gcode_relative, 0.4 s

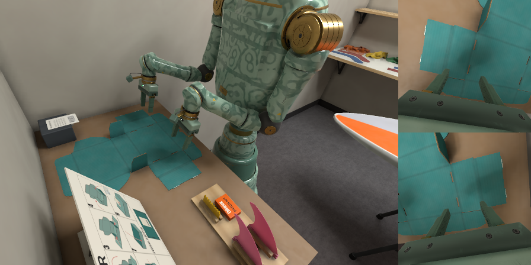R 430 -210 871, 17 15 -97, 24 -97 -10, 70. L 362 75 874, 24 -5 -97, 25 -96 11, 70. Base. Camera 585 665 1422, -36 -69 -62, -91 40 8

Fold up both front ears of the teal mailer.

T1 G91 G1 X-45.7 Y-31.4 Z-34.2 A-2.5 B-0.7 C0.0 S70.0
T2 G91 G1 X-54.1 Y4.9 Z-33.3 A2.3 B0.6 C-0.1 S70.0
